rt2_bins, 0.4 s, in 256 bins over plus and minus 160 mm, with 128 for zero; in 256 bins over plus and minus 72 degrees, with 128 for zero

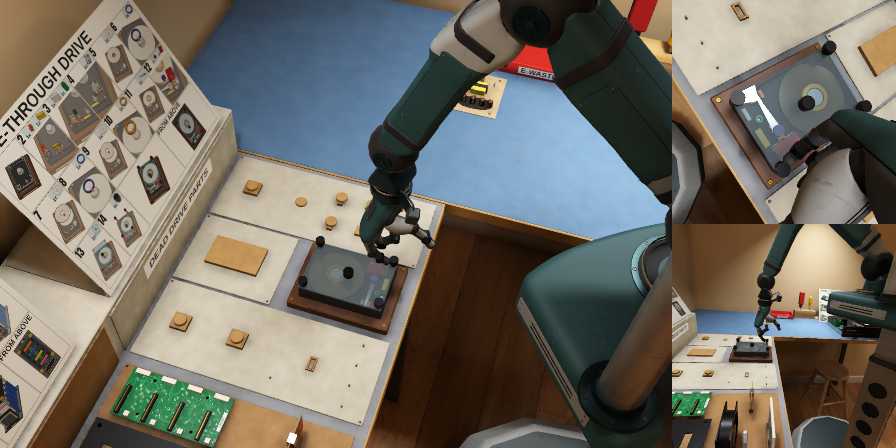R 361 253 87, -22 -56 -80, 29 74 -60, 49, tips 15 4 124, 15 92 125, 7 44 74. Base. Camera -339 606 1145, 59 -19 -79, -31 -95 0

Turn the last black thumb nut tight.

0 120 139 128 128 128 42 165 128 128 128 128 126 127 128 128 128 128 128 128
